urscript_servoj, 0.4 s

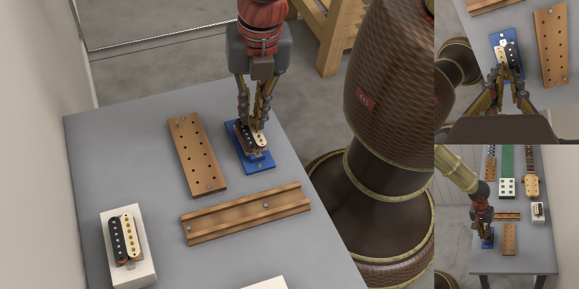R joints -3 7 37 104 1 31 -69, 498 31 65, 0 1 -100, 95 -31 0, 11. Torso joints 250. Camera 751 464 644, -24 -55 -80, -92 40 0
servoj([-0.0585, 0.1219, 0.6485, 1.8212, 0.0168, 0.5475, -1.2104])
rq_move(234)
set_torso([0.250])

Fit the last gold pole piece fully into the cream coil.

servoj([-0.0195, 0.0973, 0.6468, 1.8288, 0.1326, 0.5657, -1.5683])
